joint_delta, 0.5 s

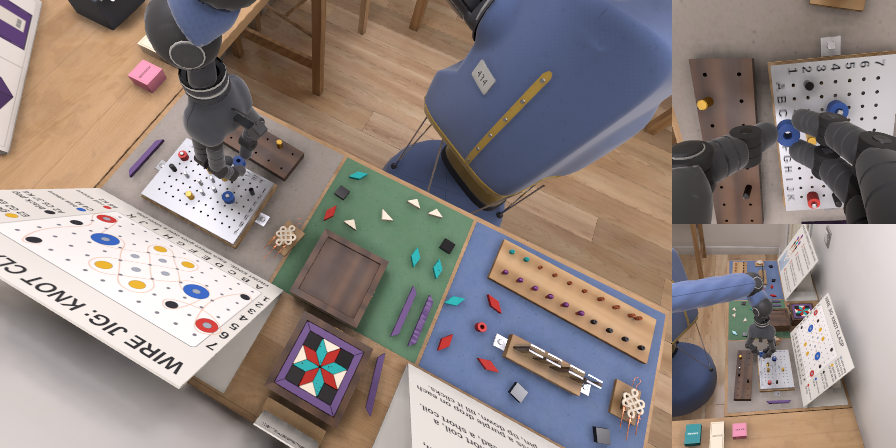R joints 137 24 -120 103 -73 39 140, 721 -97 85, -1 1 -100, 92 40 -1, 10, tips 0 -17 176, 15 16 178, -15 16 177. Torso joints 324. Base. Camera 757 255 634, -22 -26 -94, -86 50 6

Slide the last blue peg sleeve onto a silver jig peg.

R471474439377492501392490t500506498i500495499m500496499 B500500500
